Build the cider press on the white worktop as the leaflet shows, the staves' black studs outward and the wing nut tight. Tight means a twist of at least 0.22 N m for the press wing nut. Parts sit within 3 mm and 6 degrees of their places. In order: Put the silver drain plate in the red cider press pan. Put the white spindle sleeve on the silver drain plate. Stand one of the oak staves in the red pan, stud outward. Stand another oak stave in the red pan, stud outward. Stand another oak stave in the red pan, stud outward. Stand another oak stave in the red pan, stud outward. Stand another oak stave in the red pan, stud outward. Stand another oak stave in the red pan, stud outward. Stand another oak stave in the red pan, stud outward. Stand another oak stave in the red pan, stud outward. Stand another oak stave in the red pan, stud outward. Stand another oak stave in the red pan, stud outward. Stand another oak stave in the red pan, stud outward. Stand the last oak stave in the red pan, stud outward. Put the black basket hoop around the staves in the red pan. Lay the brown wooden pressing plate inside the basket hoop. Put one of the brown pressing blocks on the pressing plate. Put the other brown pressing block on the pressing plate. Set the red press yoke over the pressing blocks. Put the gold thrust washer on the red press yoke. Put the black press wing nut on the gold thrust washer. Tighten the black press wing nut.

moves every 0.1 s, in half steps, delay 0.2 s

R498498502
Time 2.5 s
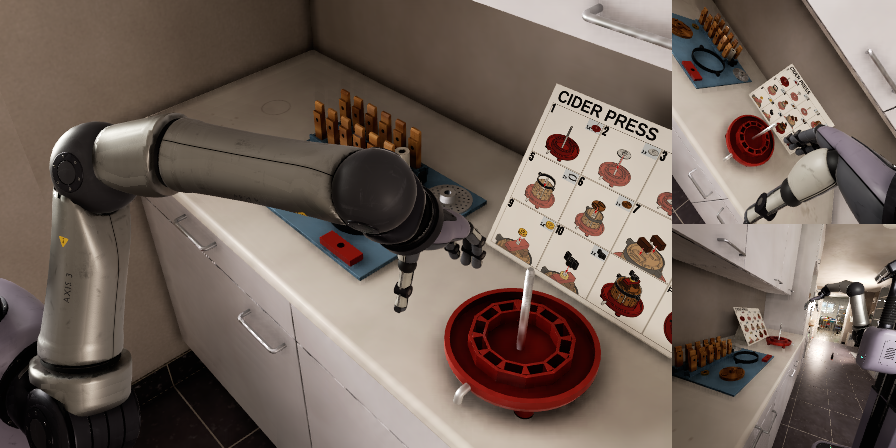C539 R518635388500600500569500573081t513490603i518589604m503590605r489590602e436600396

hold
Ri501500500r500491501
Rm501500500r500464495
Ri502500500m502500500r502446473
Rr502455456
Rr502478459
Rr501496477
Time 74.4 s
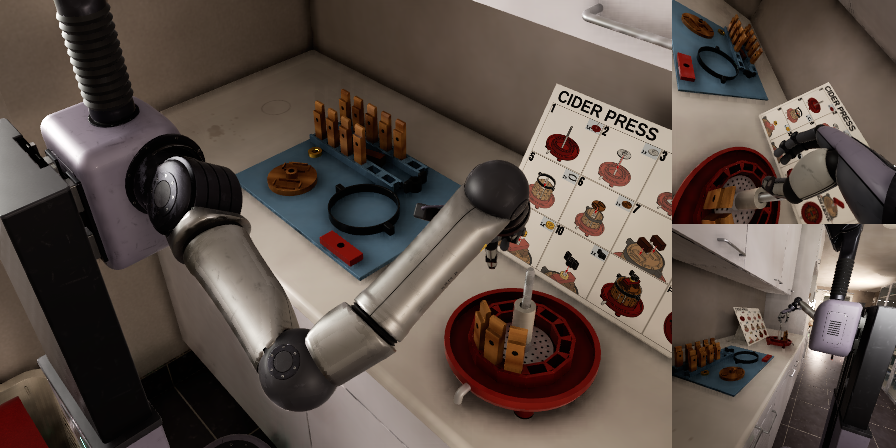C539 R543667439500600502542498591026t512520605i520558605m505559606r492534555e482659379

R453514632500514500500
R453514632502514500500
R453514632502514500500
R451514630502514500500
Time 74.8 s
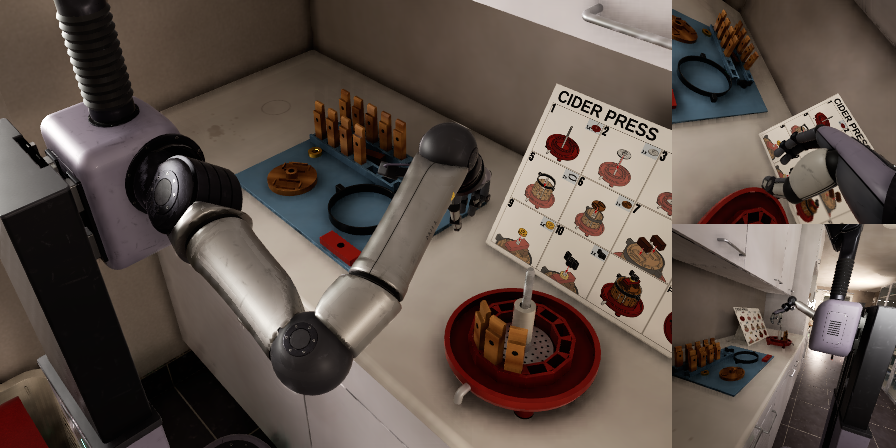C539 R535670462500600501550499587026t512520605i520558605m505559606r492534555e487652382

R451514632500514500500
R453514632500514500500
R453514632500514500500
R453514632500514500500
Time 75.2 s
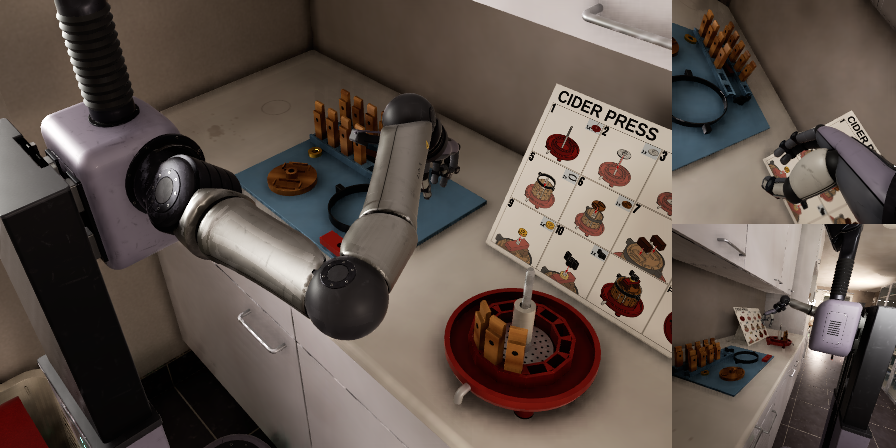C539 R527672484500600501557499582026t512520605i520558605m505559606r492534555e499636392

R453514632500514500500
R453512632502514500500
R453512632502514500500
R453512632502514500500
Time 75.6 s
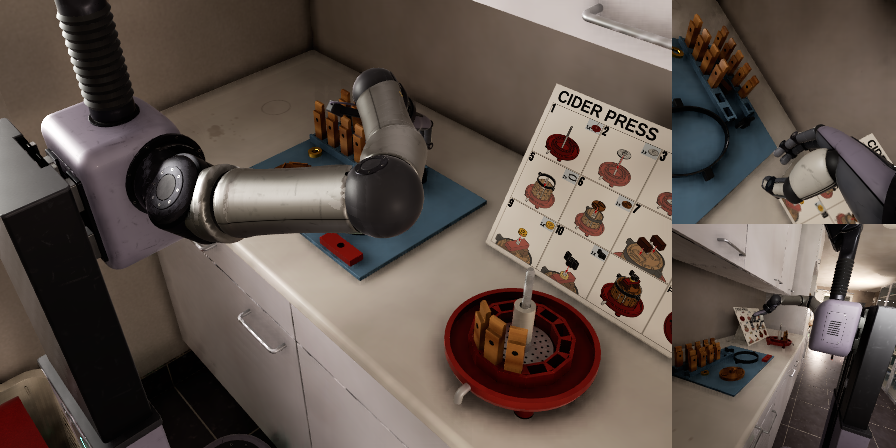C539 R519675507500600500564500577026t512520605i520558605m505559606r492534555e508619414

R453512632500514500500
R451514632500516498500e491480656
R451514632500516498500e481496652
R451516630502514498500
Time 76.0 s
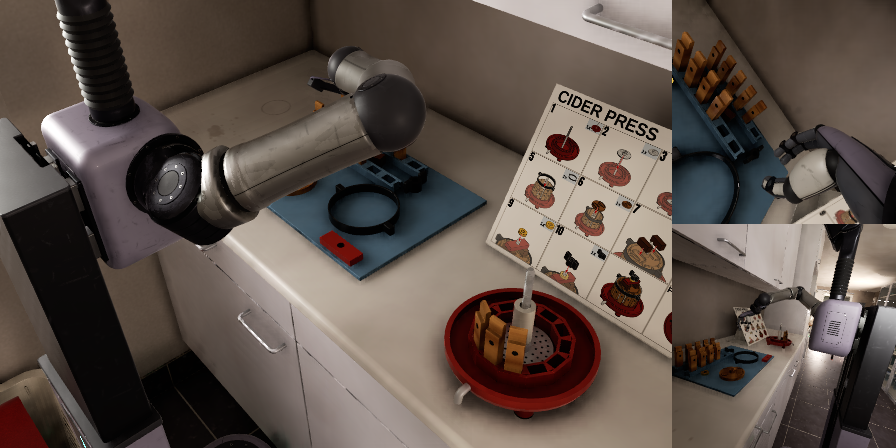C539 R511677530500600500571500571026t512520605i520558605m505559606r492534555e509611442

R453522624502512500500
R457530612500512500500
R467538582500510500500
R480538552
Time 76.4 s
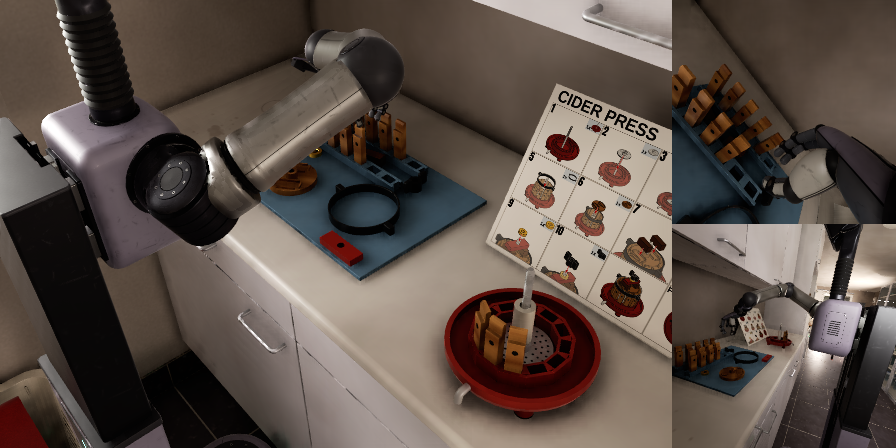C539 R503682552500600500576501565026t512520605i520558605m505559606r492534555e503613467

R492528524
hold
R500502500
Re504506498
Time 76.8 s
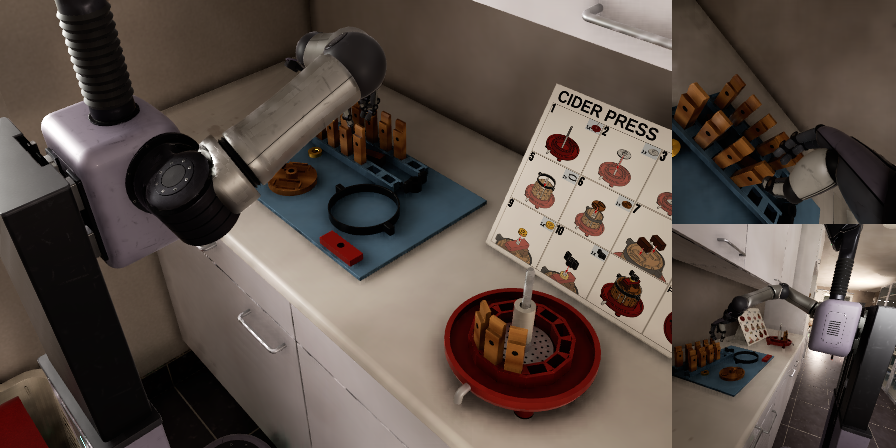C539 R500687559500600500578501563026t512520605i520558605m505559606r492534555e500617475

hold
hold
hold
hold
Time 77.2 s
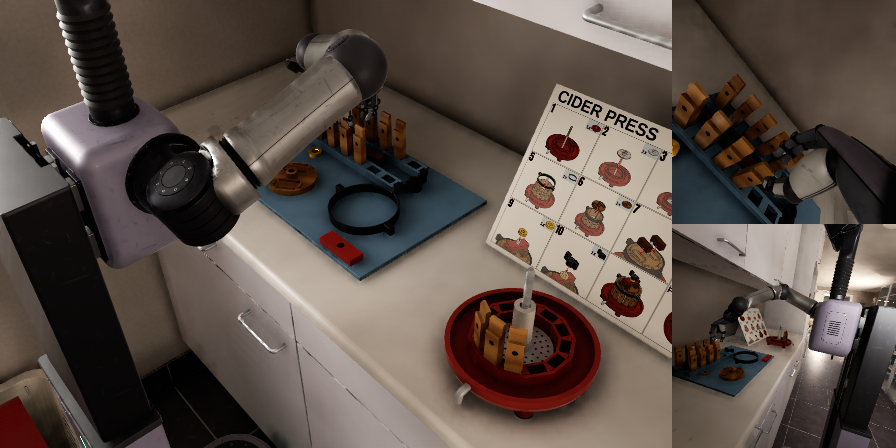C539 R500687559500600500578500563026t512520605i520558605m505559606r492534555e500617475

hold
R498498498
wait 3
R496512498
R496526498500502498500
R496538498
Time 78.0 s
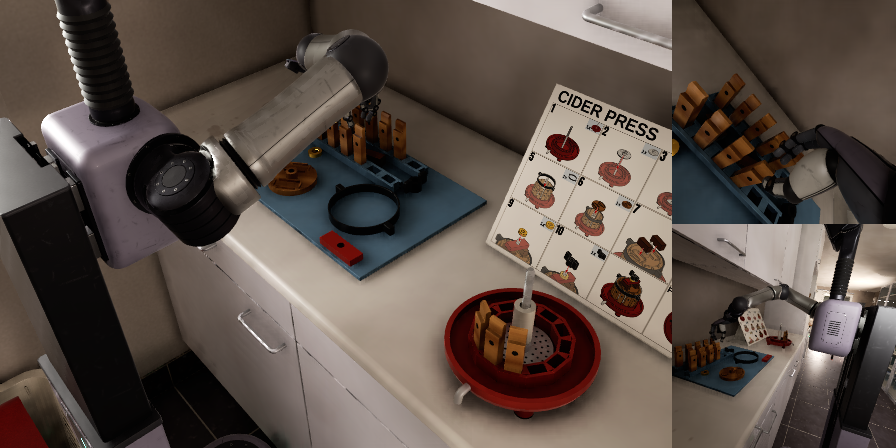C539 R500687559500600500578500563026t512520605i520558605m505559606r492534555e500618475

R498542500t500505500i500496500m500495500
R498540500t500506500i500495500m500494500
R498536500500502500500i500495500m500494500
R498522500t500505500i500495500m500494500
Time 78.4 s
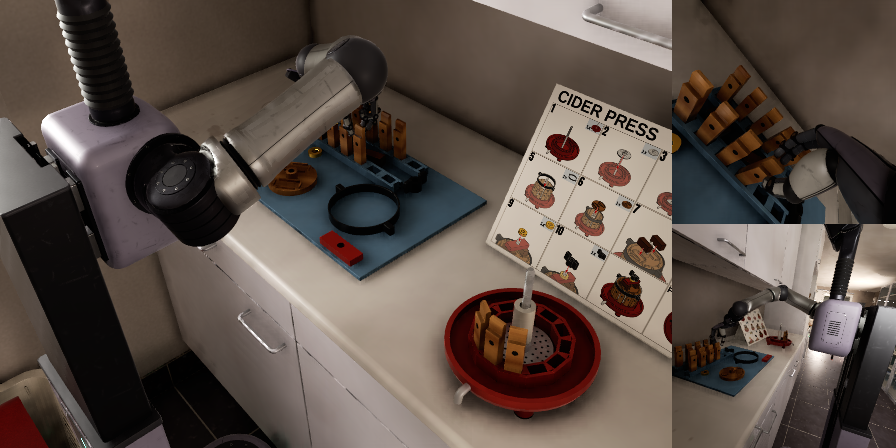C539 R500694559501600500578500562022t512522605i520557605m505557606r492534555e500620477

R498510500t500505500i500495500m500494500
Rt500505500i500495500m500494499
Rt500502500i500499500m500498499
Rt501506498i500498499m500497498
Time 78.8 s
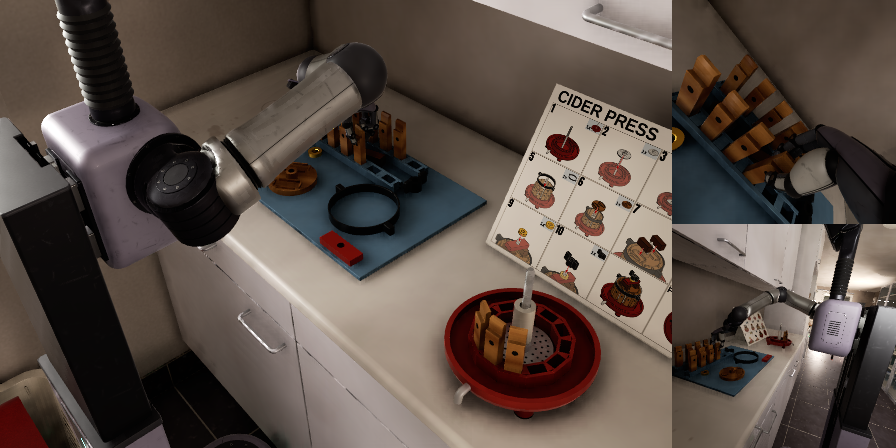C539 R500698559501600500579500561012t512527605i520551606m505550606r492534555e500622477

Rt501511496i499497498m500496497r500500498
Rt502513495i499495498m500494497
Rt501512496r500500497
Ri499494498
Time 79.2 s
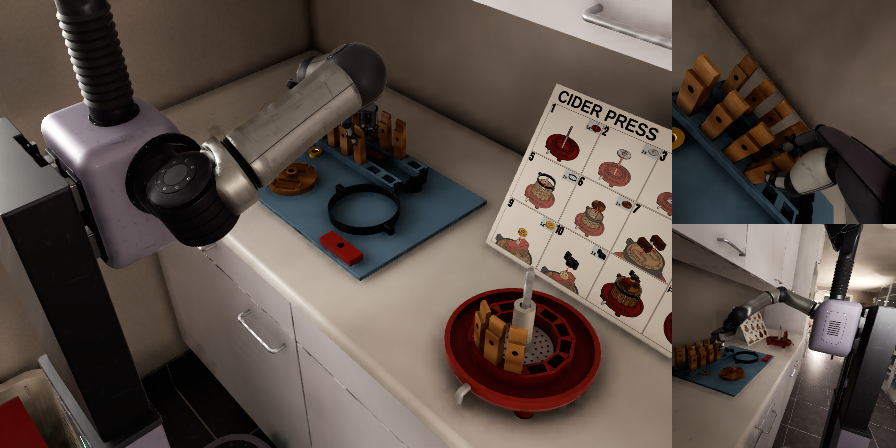C539 R500698559500600500579500561010t513528605i520551605m505550605r492534554e500622478

R498494500r500500498
R498476500r500500498e504494492
R500456496
R508444476502494500500r500500498
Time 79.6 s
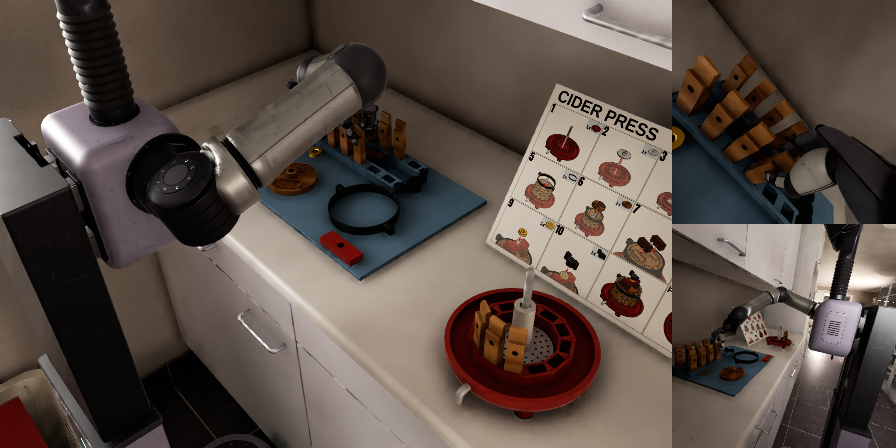C539 R500697559500600500579500561010t513528604i520551605m505550605r492534551e500621477

R518444452502488500500
R531446420502482500500r500500498
R539450398500478500500e541470376
R545452386500476500500e539480356
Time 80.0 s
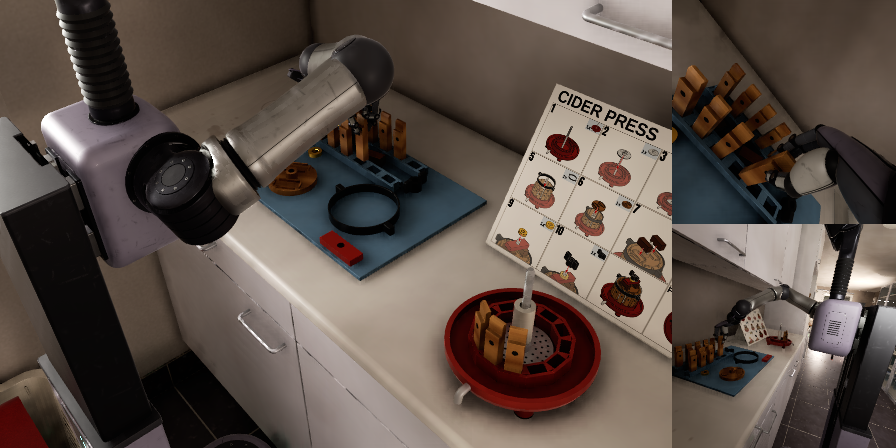C539 R503687552501600501575499566010t513528604i520551605m505550605r492534549e504615467

R547454382500474502500r500501499
R547454380502474502500
R545454380502474502500
R545456380500474502500
